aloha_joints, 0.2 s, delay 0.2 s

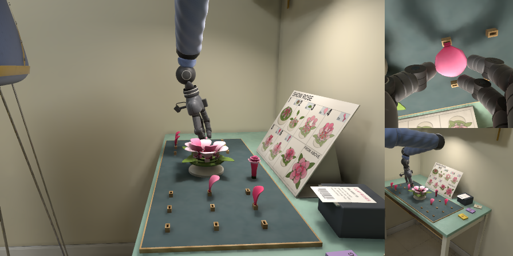R joints 84 13 -111 92 -66 -23 107, 785 56 888, 27 -2 -96, 47 88 12, 34, tips 0 -29 177, 15 33 178, -15 23 177. Torso joints 863. Base. Camera 436 -926 1174, 28 93 -23, 96 -29 -2
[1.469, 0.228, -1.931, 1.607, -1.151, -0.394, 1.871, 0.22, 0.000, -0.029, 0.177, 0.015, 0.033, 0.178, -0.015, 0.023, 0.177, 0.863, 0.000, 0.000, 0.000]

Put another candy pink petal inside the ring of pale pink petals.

[1.535, 0.284, -1.909, 1.679, -1.120, -0.319, 1.607, 0.13, 0.000, -0.022, 0.175, 0.015, 0.023, 0.176, -0.015, 0.023, 0.177, 0.865, 0.000, 0.000, 0.000]
